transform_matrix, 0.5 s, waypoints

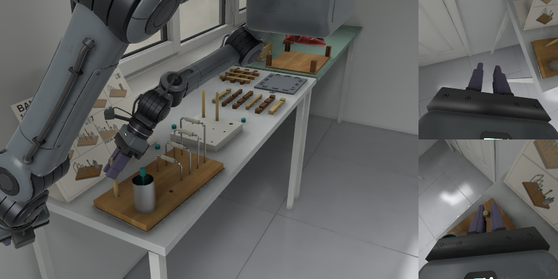R 405 241 908, 36 52 -77, 82 -57 0, 15. L 341 575 977, 58 -27 -77, -42 -91 0, 25. Base. Camera -256 928 1483, 42 -78 -46, -88 -47 0
right matrix: 0.443 0.820 0.363 0.405 0.631 -0.572 0.524 0.241 0.638 -0.003 -0.770 0.908; gripper: 0.015
left matrix: 0.695 -0.419 0.584 0.341 -0.323 -0.908 -0.268 0.575 0.642 -0.002 -0.766 0.977; gripper: 0.025
base: 0.000 0.000 0.000

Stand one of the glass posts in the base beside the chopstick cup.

right matrix: 0.443 0.820 0.362 0.404 0.632 -0.572 0.523 0.240 0.636 -0.003 -0.772 0.908; gripper: 0.030
left matrix: 0.695 -0.420 0.584 0.341 -0.323 -0.908 -0.268 0.575 0.643 -0.002 -0.766 0.978; gripper: 0.026
